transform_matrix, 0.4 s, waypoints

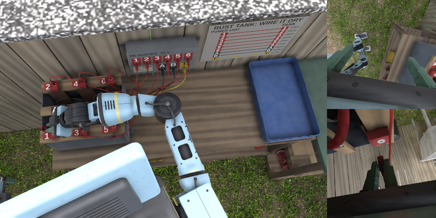R 564 129 1040, 28 71 -64, -93 36 0, 12. L 356 318 1100, 0 -1 -100, 93 -36 0, 110. Base. Camera 123 -150 2075, 28 -15 -95, -45 -89 1
right matrix: -0.236 -0.932 0.276 0.564 -0.599 0.363 0.714 0.129 -0.765 0.003 -0.644 1.040; gripper: 0.012
left matrix: 0.364 0.932 0.001 0.356 0.932 -0.364 -0.007 0.318 -0.006 0.004 -1.000 1.100; gripper: 0.110
base: 0.000 0.000 0.000

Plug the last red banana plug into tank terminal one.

right matrix: -0.236 -0.932 0.277 0.558 -0.599 0.363 0.714 0.127 -0.766 0.003 -0.643 1.033; gripper: 0.000
left matrix: 0.373 0.928 0.002 0.356 0.928 -0.373 -0.006 0.317 -0.004 0.004 -1.000 1.101
